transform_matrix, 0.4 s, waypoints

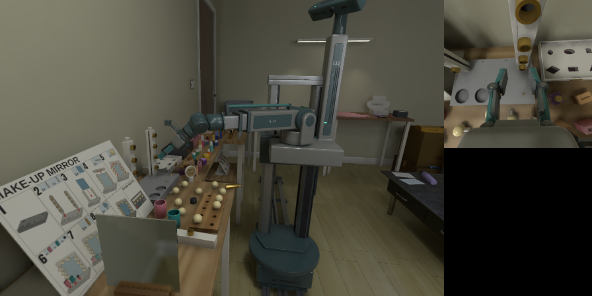R 339 -619 144, 0 -75 -66, -100 0 0, 40. Base. Camera 1306 -194 492, -94 -15 -29, -16 99 1
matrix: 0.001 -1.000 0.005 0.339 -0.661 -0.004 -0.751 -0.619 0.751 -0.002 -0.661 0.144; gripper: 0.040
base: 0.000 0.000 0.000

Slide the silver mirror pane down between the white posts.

matrix: 0.006 -1.000 0.007 0.411 -0.713 -0.009 -0.701 -0.533 0.701 -0.001 -0.713 0.253; gripper: 0.030
